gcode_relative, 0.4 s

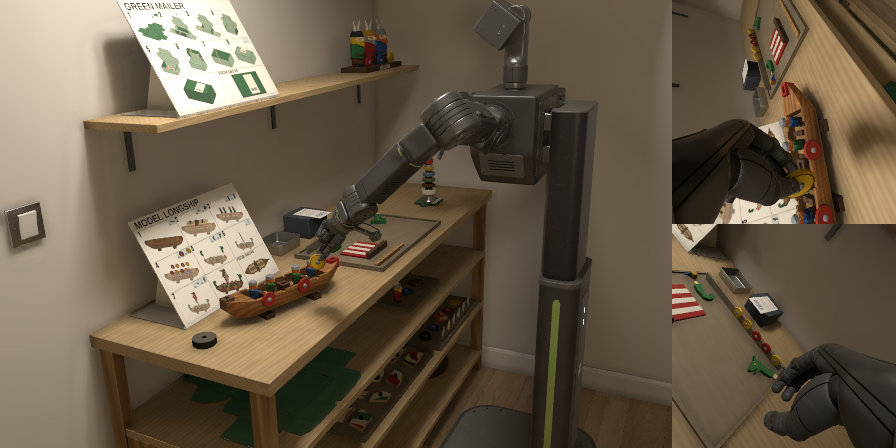R 402 -327 1095, 0 0 -100, 97 25 0, 18, tips 12 24 105, 20 54 105, 5 55 105, -8 34 55, -18 33 50. L 386 474 1008, 49 36 -80, -48 87 10, 1, tips 13 -33 105, 20 -47 105, 5 -47 106, -9 -36 47, -18 -35 43. Base. Camera -407 1770 1574, 48 -82 -30, -87 -49 -4

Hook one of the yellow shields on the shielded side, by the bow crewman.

T1 G91 G1 X0.0 Y0.0 Z0.0 A0.0 B0.0 C0.0 S18.3
T2 G91 G1 X-3.9 Y-21.2 Z-3.6 A-16.8 B13.6 C21.6 S0.0
